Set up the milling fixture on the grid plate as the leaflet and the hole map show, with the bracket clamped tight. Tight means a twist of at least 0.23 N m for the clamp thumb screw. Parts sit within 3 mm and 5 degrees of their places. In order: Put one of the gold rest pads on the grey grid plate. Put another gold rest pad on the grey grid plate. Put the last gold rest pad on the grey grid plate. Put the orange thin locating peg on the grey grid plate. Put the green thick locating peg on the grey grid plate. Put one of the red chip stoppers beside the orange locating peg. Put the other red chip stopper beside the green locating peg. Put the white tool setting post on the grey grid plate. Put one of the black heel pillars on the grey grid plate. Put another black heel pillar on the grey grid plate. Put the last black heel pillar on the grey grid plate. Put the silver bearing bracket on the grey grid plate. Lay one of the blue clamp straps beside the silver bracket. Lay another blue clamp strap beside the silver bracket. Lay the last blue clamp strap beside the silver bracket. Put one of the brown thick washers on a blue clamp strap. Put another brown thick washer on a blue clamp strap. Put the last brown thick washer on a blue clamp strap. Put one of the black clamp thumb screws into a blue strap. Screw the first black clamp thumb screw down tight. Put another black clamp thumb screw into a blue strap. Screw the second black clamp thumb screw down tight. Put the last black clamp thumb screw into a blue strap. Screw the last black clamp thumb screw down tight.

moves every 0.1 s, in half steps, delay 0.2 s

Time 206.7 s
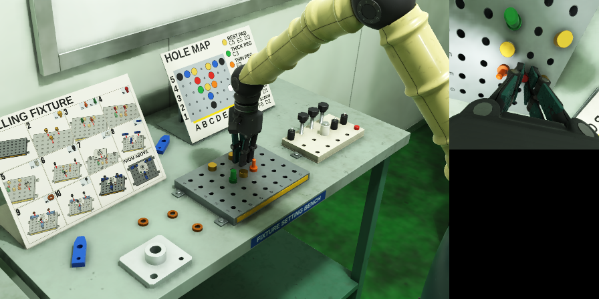C532 R523718588500600500429500571012e579582515

R500510500
R500510500
hold
hold
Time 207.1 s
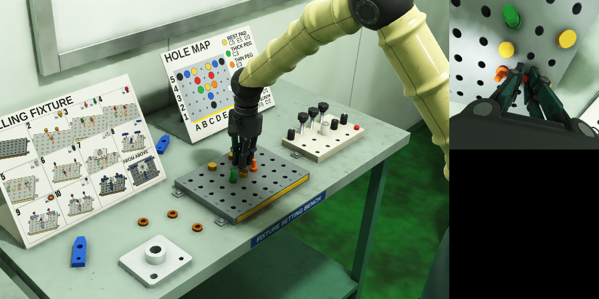C532 R523720588500600500429500571012e578583516

R500504500500500500514
R500502500500500500508
hold
R501502498
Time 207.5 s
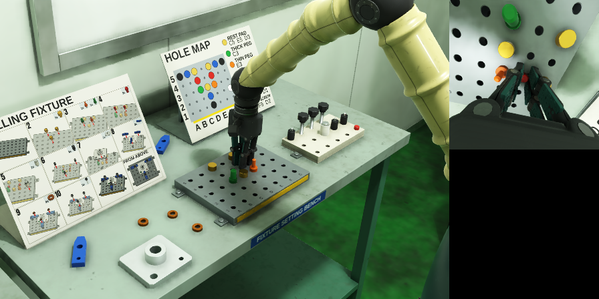C532 R523720588500600500429500571022e578583516

R501498498
R501492498
R500470500e508490485
R502448501e517482479
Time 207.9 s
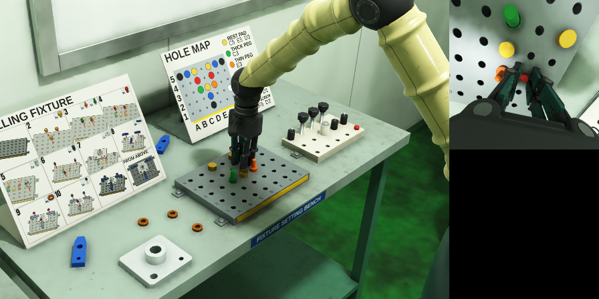C532 R523719588500600500429500571020e579583516

R517440510e527476486
R538448522500500500507e537476498
R563466538e544478514
R583480549e550478527
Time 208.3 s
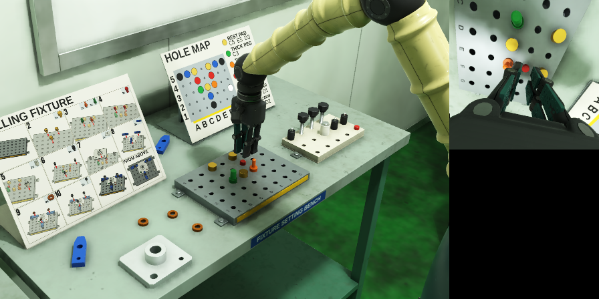C532 R525709589500600500429500571020e582579513

R592490552e550480536
R595496554e548486538
R592500552e547490539
R593500554e547490539
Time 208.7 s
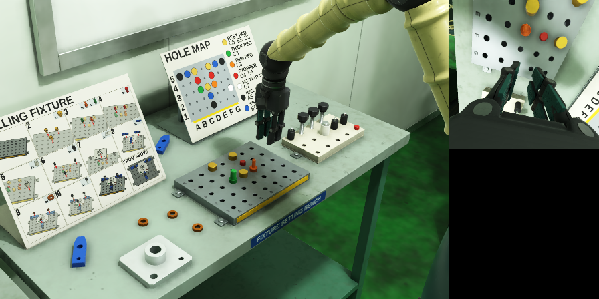C532 R543706600500600500429500571027e593575518

R595500554e547492539
R593500554e546494537
R593500554
R593498554
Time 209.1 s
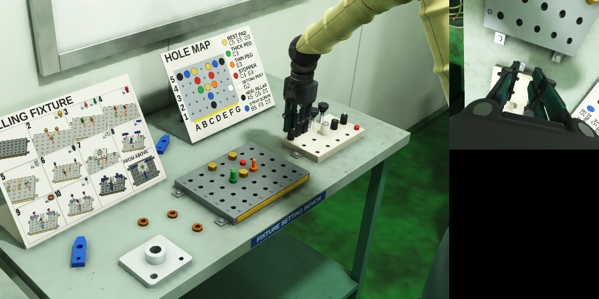C532 R565706613500600499429500571027e606572529

R595500554
R595500554e545500535
R593500554
R590500553
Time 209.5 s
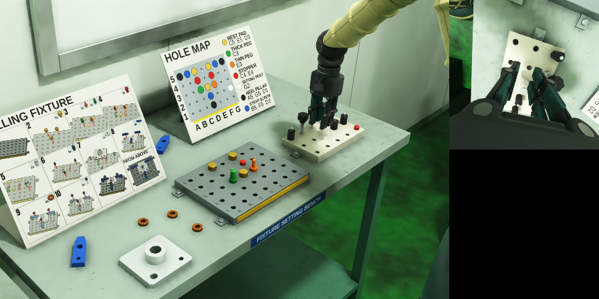C532 R586706625500600499429500571027e618572538

R593502554
R590508551e523512531
R575518543e495516526
R553528531
